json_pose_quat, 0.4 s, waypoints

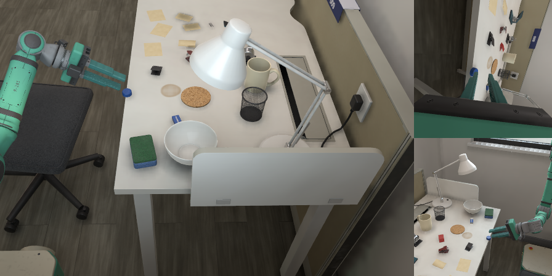R 386 461 52, 88 0 -48, 48 1 88, 30. Camera 569 -533 895, 8 66 -74, 100 -5 6
{"arm": {"position": [0.386, 0.461, 0.052], "rotation": [0.362, 0.606, 0.609, 0.361], "gripper": 0.030}}

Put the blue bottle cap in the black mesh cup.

{"arm": {"position": [0.371, 0.462, 0.014], "rotation": [0.482, 0.517, 0.518, 0.482]}}
